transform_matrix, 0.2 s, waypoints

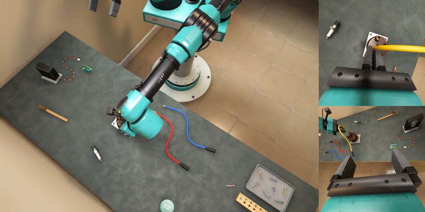R 466 -252 301, 81 -1 -59, -13 -98 -16, 94. L 817 -36 115, -8 -61 -79, -99 14 0, 5. Camera 1033 207 938, -37 -15 -92, -34 94 -2
right matrix: 0.575 -0.133 0.807 0.466 -0.206 -0.978 -0.014 -0.252 0.792 -0.158 -0.590 0.301; gripper: 0.094
left matrix: -0.114 -0.990 -0.085 0.817 -0.779 0.142 -0.610 -0.036 0.616 -0.004 -0.788 0.115; gripper: 0.005

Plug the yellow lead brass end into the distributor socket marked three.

left matrix: -0.075 -0.995 -0.064 0.815 -0.773 0.099 -0.627 -0.036 0.630 0.003 -0.776 0.108; gripper: 0.000
